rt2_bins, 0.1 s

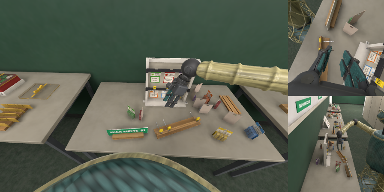R 564 156 212, -22 21 -95, 78 62 -4, 36. Base. Head 33 45. Camera 118 44 694, 59 39 -71, 55 -84 0

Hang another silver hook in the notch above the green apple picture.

0 125 127 122 130 130 153 172 128 128 128 128 128
